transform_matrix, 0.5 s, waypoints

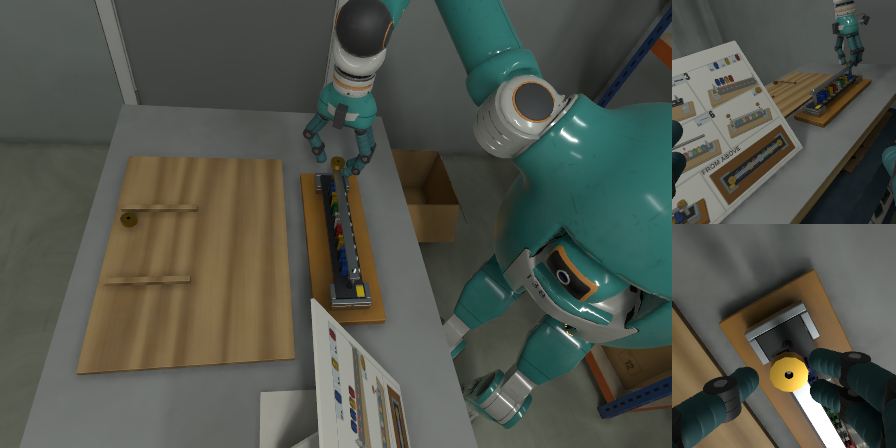R 277 -421 947, 1 0 -100, -43 90 0, 33, tips 0 -25 145, 12 25 146, -12 25 146. L 419 159 1069, 15 -97 -20, -96 -9 -28, 126, tips 0 75 145, 12 -74 147, -12 -74 147. Base. Camera 709 -100 1439, -52 -35 -78, -69 70 15
right matrix: -0.900 -0.435 0.007 0.277 -0.435 0.900 0.001 -0.421 -0.007 -0.003 -1.000 0.947; gripper: 0.033; thumb: 0.000 -0.025 0.145; index: 0.012 0.025 0.146; middle: -0.012 0.025 0.146
left matrix: -0.250 -0.957 0.145 0.419 -0.232 -0.087 -0.969 0.159 0.940 -0.276 -0.200 1.069; gripper: 0.126; thumb: 0.000 0.075 0.145; index: 0.012 -0.074 0.147; middle: -0.012 -0.074 0.147
base: 0.000 0.000 0.000

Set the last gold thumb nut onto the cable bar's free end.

right matrix: -0.899 -0.438 0.008 0.278 -0.438 0.899 0.000 -0.422 -0.007 -0.003 -1.000 0.966; gripper: 0.034; index: 0.012 0.026 0.146; middle: -0.012 0.024 0.146
